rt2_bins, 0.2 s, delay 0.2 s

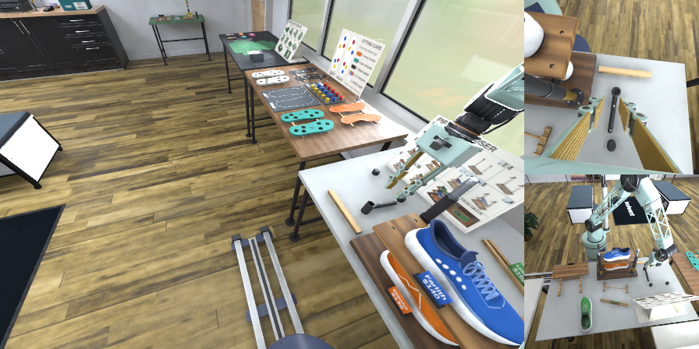R 701 129 159, -29 20 -94, 59 80 -1, 38. Base. Head 37 48. Camera 43 258 731, 53 41 -74, 61 -80 0

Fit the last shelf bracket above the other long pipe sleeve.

0 135 128 114 133 132 127 200 128 128 128 128 128
